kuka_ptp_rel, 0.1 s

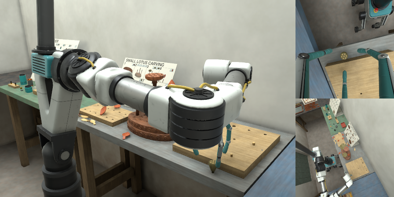R joints 131 97 -123 118 -94 92 152, 371 -424 67, 0 0 -100, 64 77 0, 98, tips 0 -55 199, 48 28 199, -48 28 199. Torso joints 249. Base. Camera -327 -885 543, 63 71 -31, 74 -67 -4

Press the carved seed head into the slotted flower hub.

GRIP(90.9)
SET_thumb({thumb_x 0.0, thumb_y 6.2, thumb_z 0.0})
SET_index({index_x -5.6, index_y -3.6, index_z 0.0})
SET_middle({middle_x 5.3, middle_y -3.5, middle_z 0.0})
